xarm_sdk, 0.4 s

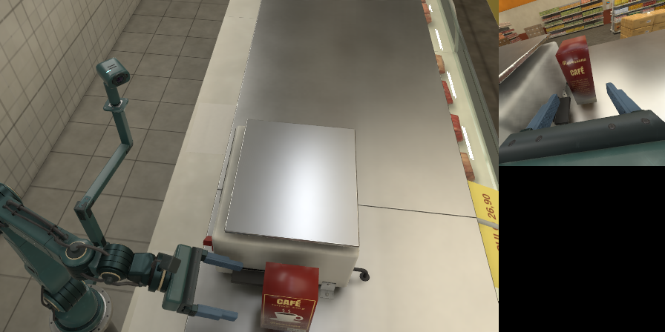R 474 -84 102, 94 5 -33, 5 -100 0, 88. Camera 548 -428 857, -9 65 -75, 99 13 0
arm.set_servo_cartesian([473.6, -84.0, 102.3, 179.8, -70.9, 3.0])
arm.set_gripper_position(680)

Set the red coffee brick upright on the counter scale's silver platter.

arm.set_servo_cartesian([486.6, -82.1, 95.4, 179.3, -72.3, 2.9])
